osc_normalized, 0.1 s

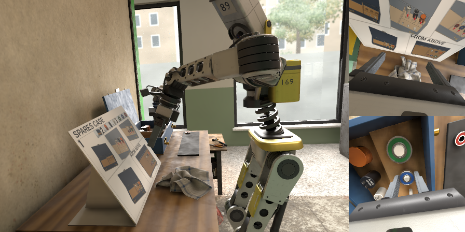R 491 -326 69, 0 0 -100, -100 5 0, 38. L 431 275 181, 42 -2 -91, -5 -100 0, 110. Base. Camera 310 1045 403, 7 -98 -19, -100 -5 -6

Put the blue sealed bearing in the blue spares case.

[0.000, 0.000, -0.014, 0.000, 0.000, 0.000, 0.45, 0.000, 0.000, 0.000, 0.000, 0.000, 0.000, -1.00, 0.000, 0.000, 0.000]
